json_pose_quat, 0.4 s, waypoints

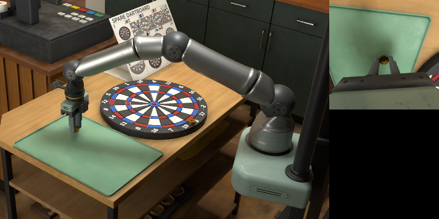R 720 89 37, 0 0 -100, -16 -99 0, 26. Base. Camera 75 1518 1029, 19 -84 -50, -96 -26 7
{"arm": {"position": [0.720, 0.089, 0.037], "rotation": [0.001, 0.997, -0.080, -0.001], "gripper": 0.026}, "base": [0.000, 0.000, 0.000]}

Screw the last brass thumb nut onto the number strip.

{"arm": {"position": [0.679, 0.058, 0.084], "rotation": [0.001, 0.995, 0.097, 0.000], "gripper": 0.000}}
